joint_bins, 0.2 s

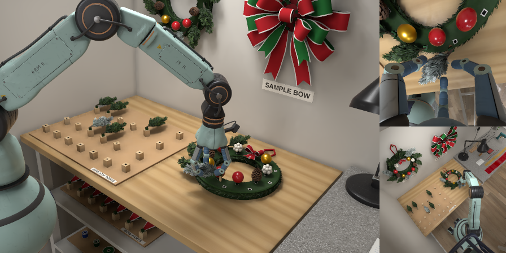R joints 45 41 85 6 53 90, 405 -396 92, 0 4 -100, -74 -67 -2, 50, tips 0 -43 147, 24 15 144, -23 16 144. Torso joints 319. Base. Camera -408 -904 690, 73 52 -43, 59 -81 3

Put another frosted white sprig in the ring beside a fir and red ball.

128 129 128 128 128 128 64 128 128 128 128 128 128 128 128 128 128 128 128 128
